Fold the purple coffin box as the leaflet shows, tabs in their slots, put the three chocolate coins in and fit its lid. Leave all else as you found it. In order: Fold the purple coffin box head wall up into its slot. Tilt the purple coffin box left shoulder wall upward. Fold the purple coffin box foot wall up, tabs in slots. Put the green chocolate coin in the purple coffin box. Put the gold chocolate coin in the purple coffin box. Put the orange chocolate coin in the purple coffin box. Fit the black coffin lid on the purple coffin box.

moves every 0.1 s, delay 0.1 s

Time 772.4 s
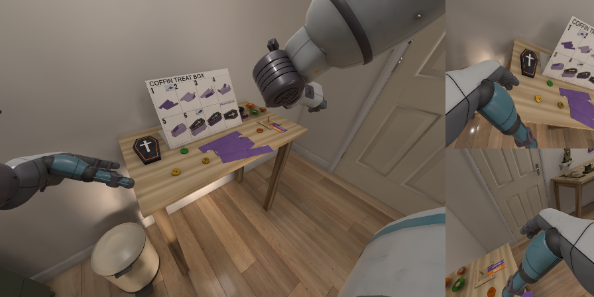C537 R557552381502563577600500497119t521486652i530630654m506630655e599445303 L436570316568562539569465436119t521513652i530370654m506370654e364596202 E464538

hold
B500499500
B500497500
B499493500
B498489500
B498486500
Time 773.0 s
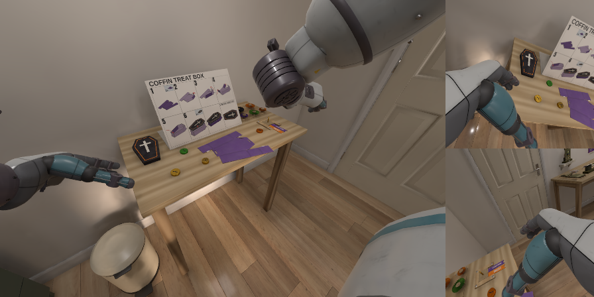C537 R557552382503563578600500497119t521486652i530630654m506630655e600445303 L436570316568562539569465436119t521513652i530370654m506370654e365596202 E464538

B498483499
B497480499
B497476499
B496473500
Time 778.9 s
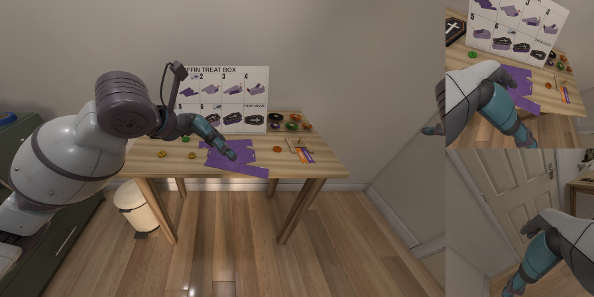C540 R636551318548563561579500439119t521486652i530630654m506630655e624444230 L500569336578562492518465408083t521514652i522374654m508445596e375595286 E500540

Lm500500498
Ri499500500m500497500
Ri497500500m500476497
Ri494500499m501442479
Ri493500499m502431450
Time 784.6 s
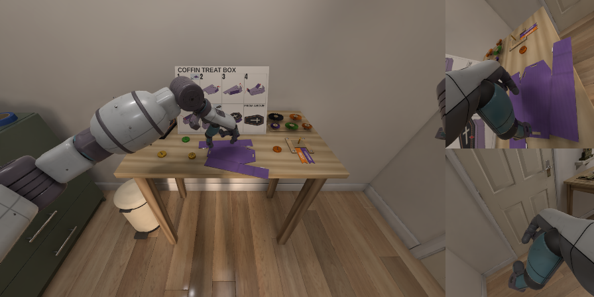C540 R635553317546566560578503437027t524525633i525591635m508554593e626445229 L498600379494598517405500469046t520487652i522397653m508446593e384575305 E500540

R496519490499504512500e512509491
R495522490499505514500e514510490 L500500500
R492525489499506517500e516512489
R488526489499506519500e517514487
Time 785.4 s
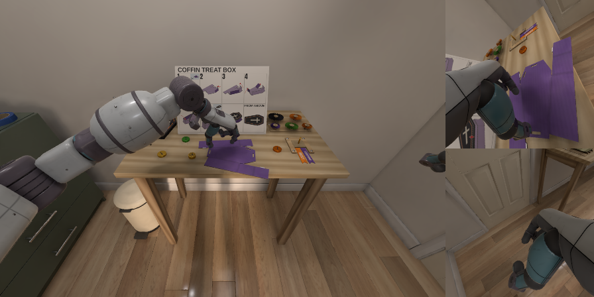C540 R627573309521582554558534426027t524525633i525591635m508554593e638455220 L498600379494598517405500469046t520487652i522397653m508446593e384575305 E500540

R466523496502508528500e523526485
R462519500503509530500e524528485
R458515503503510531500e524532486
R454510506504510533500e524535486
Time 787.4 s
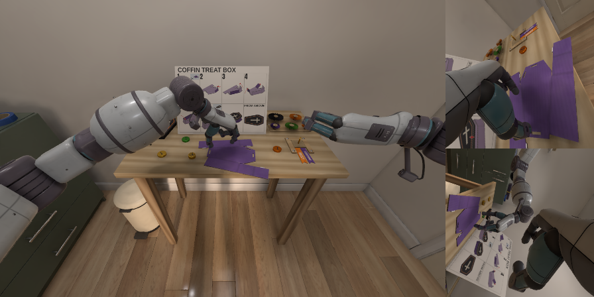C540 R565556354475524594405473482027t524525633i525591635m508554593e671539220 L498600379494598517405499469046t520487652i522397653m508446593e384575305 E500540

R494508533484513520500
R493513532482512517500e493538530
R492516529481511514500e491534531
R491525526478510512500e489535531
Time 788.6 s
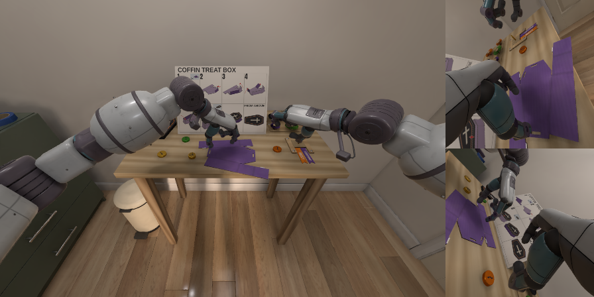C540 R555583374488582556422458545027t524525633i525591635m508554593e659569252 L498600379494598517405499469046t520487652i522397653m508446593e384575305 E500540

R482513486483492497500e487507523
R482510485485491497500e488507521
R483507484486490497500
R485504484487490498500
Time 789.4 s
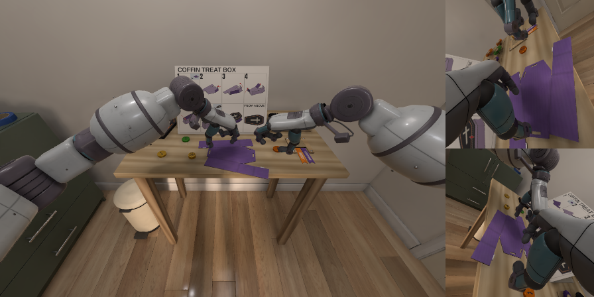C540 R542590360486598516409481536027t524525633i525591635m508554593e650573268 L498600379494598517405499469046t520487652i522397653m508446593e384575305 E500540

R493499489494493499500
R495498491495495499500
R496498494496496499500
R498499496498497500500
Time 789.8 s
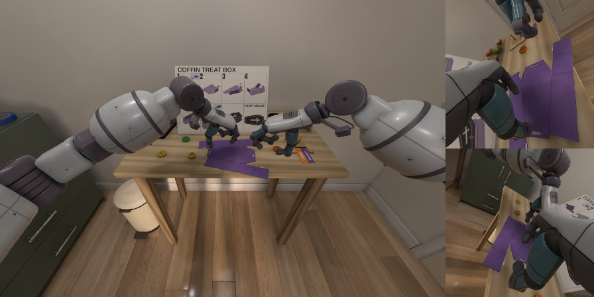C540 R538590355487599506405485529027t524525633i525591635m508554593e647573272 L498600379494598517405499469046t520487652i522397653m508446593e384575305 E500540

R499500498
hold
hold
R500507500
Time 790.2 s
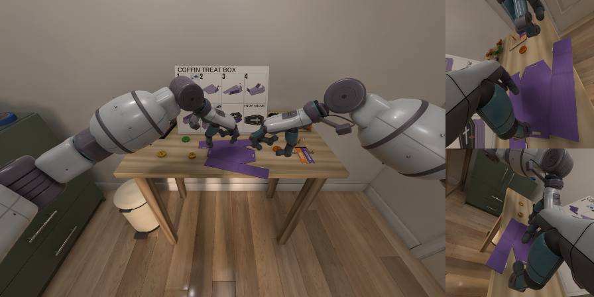C540 R538590353487599504405486526027t524525633i525591635m508554593e647573273 L498600379494598517405499469046t520487652i522397653m508446593e384575305 E500540

R500516500
R500526500499500500500
R500530501
R499528500
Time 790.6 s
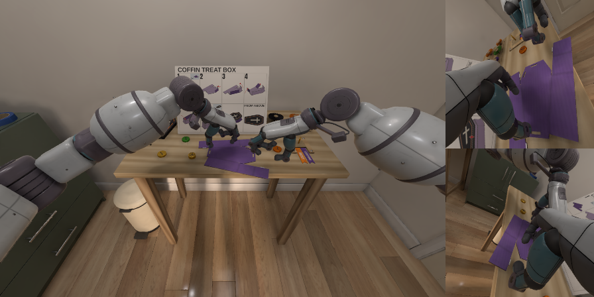C540 R538597353487599503405486527027t524525633i525591635m508554593e647576272 L498600379494598517405500469046t520487652i522397653m508446593e384575305 E500540

R499521500
R499512500
R500504500
hold
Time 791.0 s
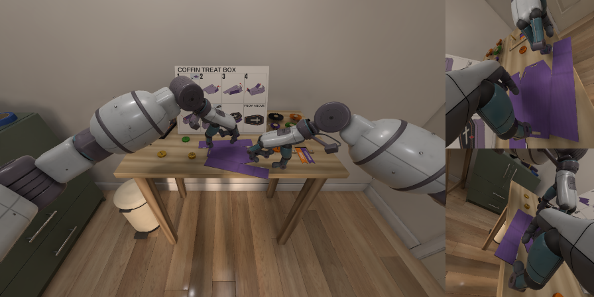C540 R538605354486599503405486527027t524525633i525591635m508554593e646579270 L498600379494598517405500469046t520487652i522397653m508446593e384575305 E500540

hold
L499507498
L497520494
L496525493
L498518496500501500500
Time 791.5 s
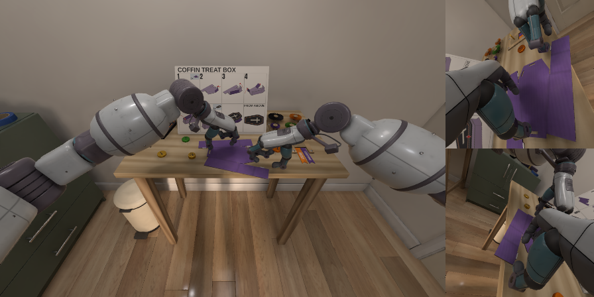C540 R538604353487599503405486527027t524525633i525591635m508554593e646579270 L498603378494598516405499469046t520487652i522397653m508446593e383576304 E500540

L499513499
hold
L499512500498500503500
L500513500
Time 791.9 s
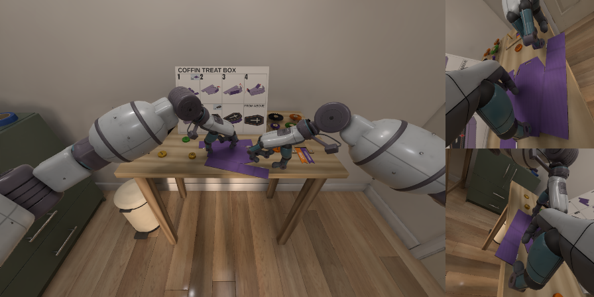C540 R538604354487599504405486527027t524525633i525591635m508554593e647579270 L497606377497598518405502469046t519487652i520396653m508446593e382579303 E500540

hold
L499514500i502501501
Lt501500499
hold
L500514500
hold
Li503502501
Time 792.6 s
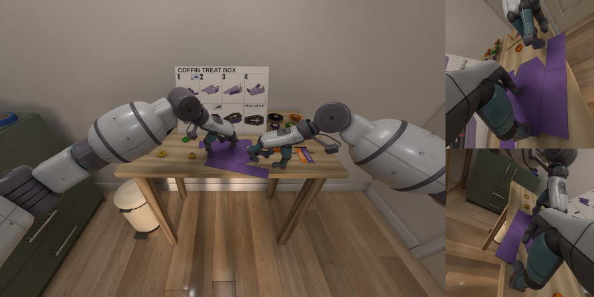C540 R538604354487599503405486527027t524525633i525591635m508554593e647579270 L497606377497598518405503469046t519487651i520396653m508446593e382579302 E500540

L500514500498500503500
L499514500499500501500t499500500
L499514499499500500500
Lt498500500
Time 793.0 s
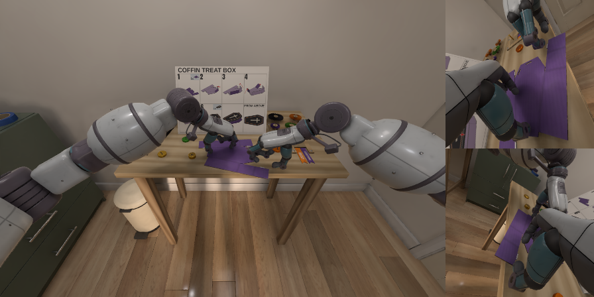C540 R538604354487599504405486527027t524525633i525591635m508554593e647579270 L497606377498598519405505469045t518486651i521396653m508446593e381580302 E500540

hold
Lt500500501
Li503503501
hold
Lt500499501
L499514501
hold
R500502501
R500504499500501500500 Lt500499500
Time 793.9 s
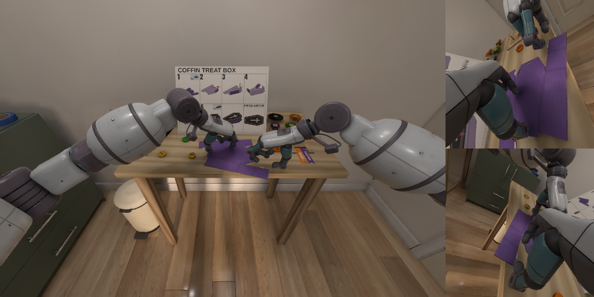C540 R538604354487599504405486527027t524525633i525591635m508554593e647579270 L497606377498598519405504468045t517486652i521396654m508446593e381580302 E500540

R500505497
R499505496500502500500
R499504497
R500506499 Li502503500
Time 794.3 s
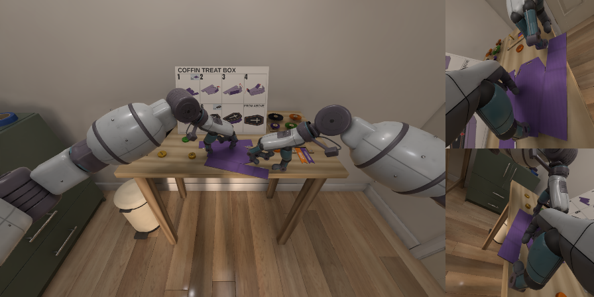C540 R538605352487599504405486528027t524525633i525591635m508554593e647579269 L497606377498598519405504468045t517486652i521396654m508446593e381580302 E500540

R501507501
R500508502 Lt500498501
R500507502 Li503504500
R500508502
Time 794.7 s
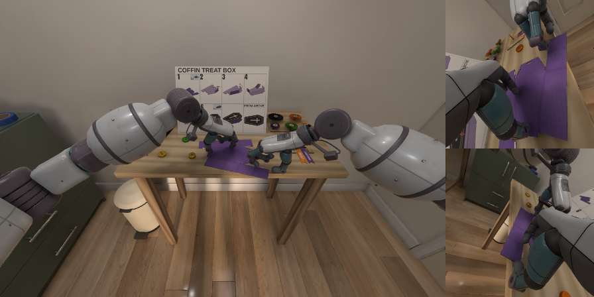C540 R537608351487599504405486529027t524525633i525591635m508554593e648580268 L497606377498598519405504468045t517486652i521396653m508446593e381580302 E500540

R500508502
R500508502 Lt500498500
R500506502
R500501502 Li502505500
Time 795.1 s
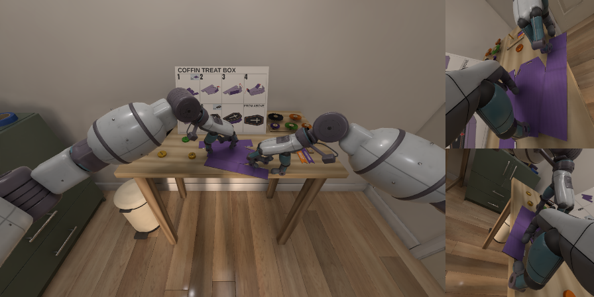C540 R538610351487599504405486529027t524525633i525591635m508554593e648581267 L497606377497598519405504468045t517486652i522396653m508446593e381580302 E500540

hold
R499501502t500499501
Li502505501
hold
Li502505501
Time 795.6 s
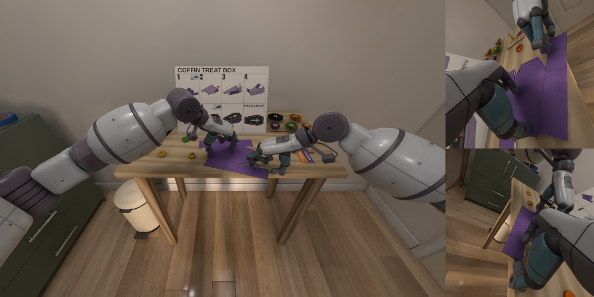C540 R537610351487599504405486529027t524525633i525591635m508554593e647581267 L497606377498598519405504468045t517486652i521396653m508446593e381580302 E500540

hold
R498502502
R496503503 Li502506500
R495503504
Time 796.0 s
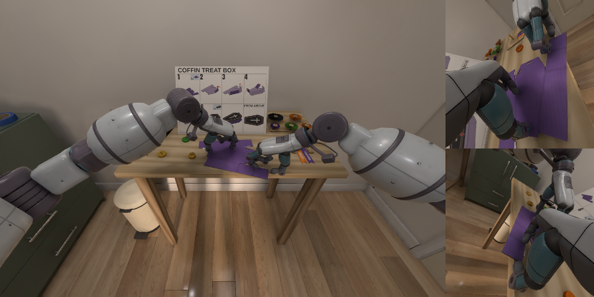C540 R537610352487599504405486529027t524525633i525591635m508554593e647581268 L497606377498598519405504468045t517486652i521396653m508446593e381580302 E500540

R495503504
R496503503 Lt501497499
R496502502
Rt501501500
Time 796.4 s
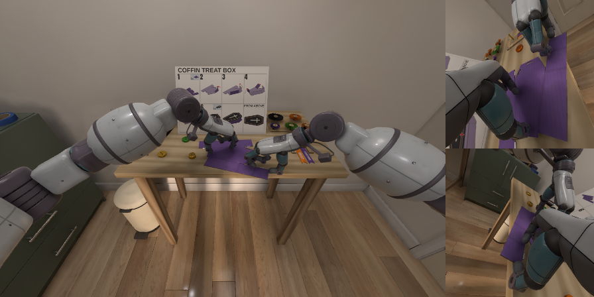C540 R535610352487599504405486529027t524525633i525591635m508554593e646582269 L497606377498598519405504468045t517487651i521397653m508446593e381580302 E500540

R498503502
R499503502
Rt500501500 Lt501496501
L499514501
R498501502 Lt501495501
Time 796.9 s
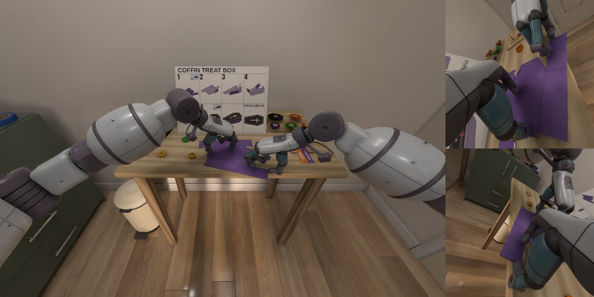C540 R535610352487599504405486529027t525525634i525591635m508554593e646582269 L497606377498598519405505468045t517486651i521397653m508446593e381580302 E500540

R498499502
R497495502t499501499 L499515501i502506501
R497490503 Lt501495500
R495487503t499502499
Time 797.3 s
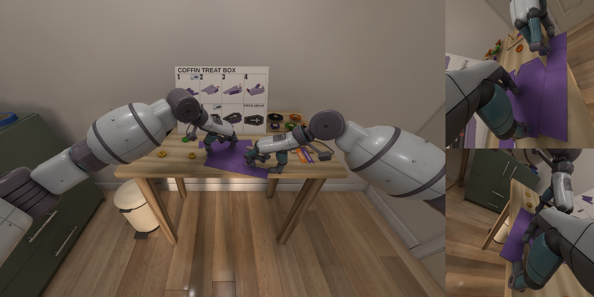C540 R535608352487599504405486529028t525524634i525591635m508554593e646582270 L497606377498598519405504468044t517486652i521397653m508446593e381580302 E500540

R492486504t499502499 Li503505501
R488486505
R485487506t499503498
R484490507t499503498
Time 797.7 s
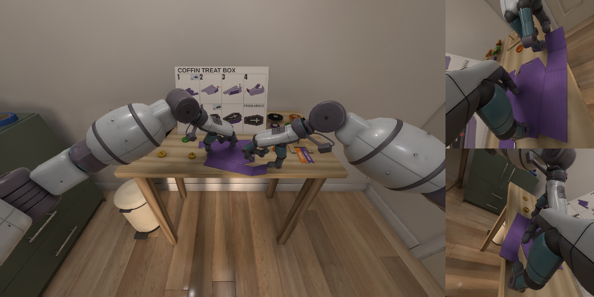C540 R532601353487599504405486529028t524524634i525591635m508554593e644580273 L497606377499598519405505468044t517486652i521397654m508446593e380580302 E500540

R485494507
R488498506 Lt502495500i503505500
R491500505
Rt499500501
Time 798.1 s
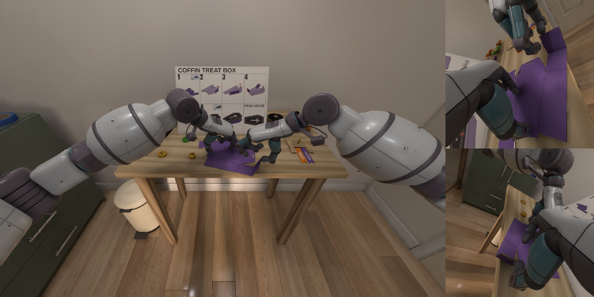C540 R527598355487599504405486529025t524527632i525591635m508554593e641580278 L497606377499598519405505468044t517486652i522397654m508446593e381580302 E500540

R498503503t499499501 Li502505500
Rt500499502
Rt500498502
R501502501t500501501i500498500
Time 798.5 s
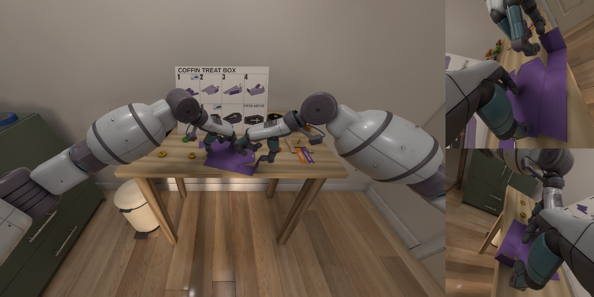C540 R526597355487599504405486529025t523527632i525591635m508554593e640581279 L497606377498598519405504468044t517486651i521397653m508446593e381580302 E500540

R504500495t500504501i500495500
R508498491500500500500 Lt501495501
R514501490501500500500t501504500i501495500 Li502505500
R518507492502500500500i501495500
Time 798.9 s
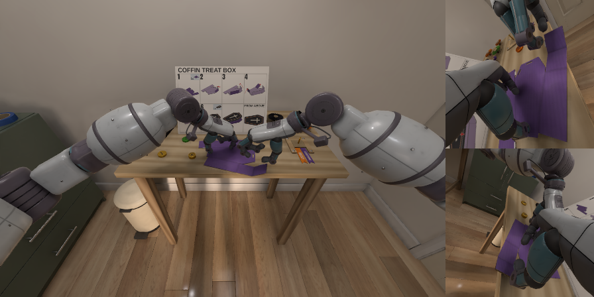C540 R529596352487599505405486529020t524530633i525587635m508554593e642580277 L497606377498598519405504468044t517486652i521397653m508446593e381580302 E500540

R519514495501501500500t500502500e516495479
R517517496501501500500
R514519497t500502500
R509521498501500500500t500499500i500499500m500500499
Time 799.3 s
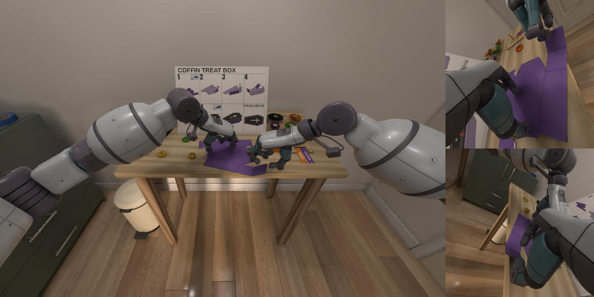C540 R536601349487599507405486529015t524532633i526582635m508554593e648578269 L497606377498598519405504468044t517485652i521397653m508446593e381580302 E500540

R501520502502500500500i499500500
R493516504504501499500t500502500 Lt501495500
R487508504508502499500t500503499i500498499m500500499
R486501503512503498500t501506498i501494498m500500496
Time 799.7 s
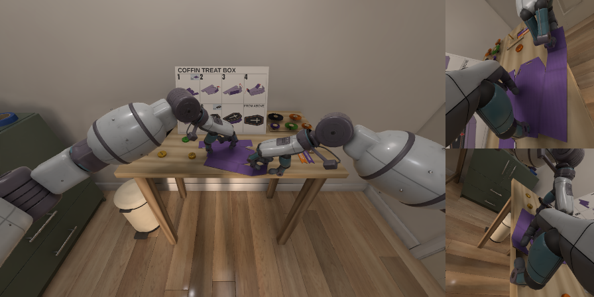C540 R536608349488599512406485529015t524533633i526582635m508554593e649580265 L497606377498598519405504468044t517485652i521397653m508446593e381580302 E500540

R489495501514503498500t501507498i501492498
R491491500514503498500t500499501i500502501m500500499 L500514501
R492491499515504499500m500500503 Li502506501
R492492499515504499500m500500503
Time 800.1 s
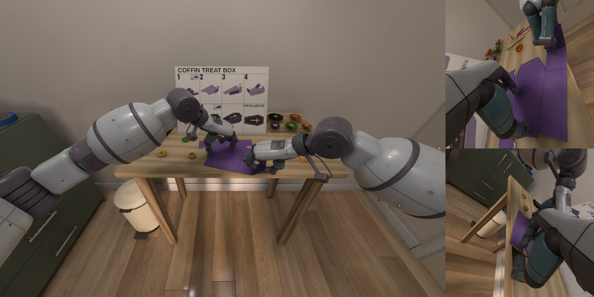C540 R531605350492595531406482530008t525537632i526578634m508554589e650581263 L497606377498598519405504468044t517485652i521397653m508446593e381580302 E500540

R492494499514503499500m500500503 Lt501496500
R491495499514503498500 Lt501496499
R491497499513503498500
R493498500512503499500
